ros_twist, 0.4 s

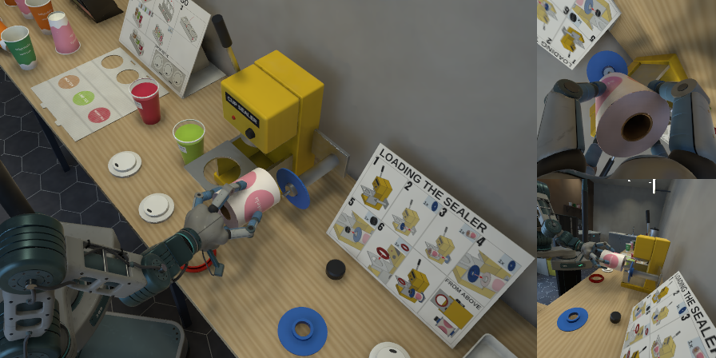R 467 228 205, 45 84 -29, -88 47 1, 94, tips 0 -56 157, 59 0 157, 0 57 157, -55 0 157. Base. Camera 624 -417 1150, -8 61 -79, 99 14 1

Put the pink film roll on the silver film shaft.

twist: {linear: {x: 0.100, y: 0.001, z: -0.064}, angular: {x: 0.01, y: -0.15, z: 0.02}}
gripper: {position: 0.080}
thumb: {thumb_x: 0.000, thumb_y: 0.000, thumb_z: 0.000}
index: {index_x: 0.000, index_y: 0.000, index_z: 0.000}
middle: {middle_x: 0.000, middle_y: 0.000, middle_z: 0.000}
ring: {ring_x: 0.003, ring_y: 0.000, ring_z: 0.000}
cmd_vel: {linear: {x: 0.000, y: 0.000}, angular: {z: 0.000}}
